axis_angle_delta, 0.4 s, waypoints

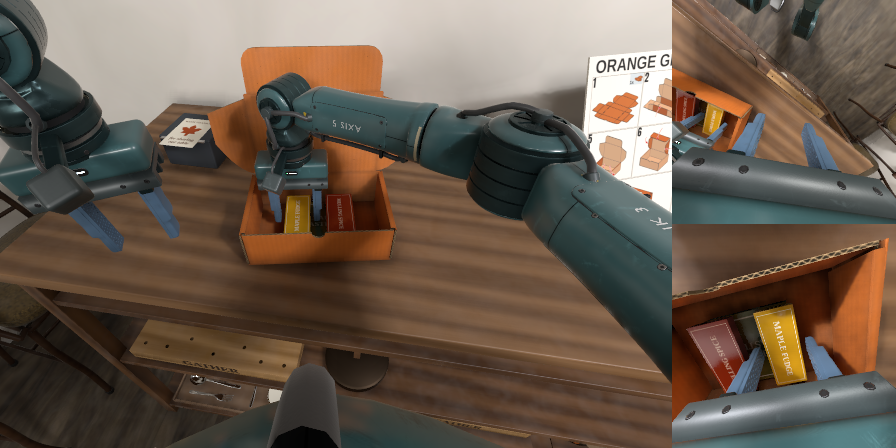R 548 34 38, 0 1 -100, 2 100 1, 59. L 381 196 175, 7 -6 -100, -21 97 -7, 52. Base. Head -4 45. Camera 110 -6 444, 71 -5 -71, -7 -100 0

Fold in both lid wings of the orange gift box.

right position: 0.0 0.0 0.0; rotation: -0.57 0.62 0.54 0.7
left position: 0.1 -0.1 0.0; rotation: -0.24 0.79 0.56 0.3; gripper: 4.6
base: 0.0 0.0 0.0
head: -0.3 0.0
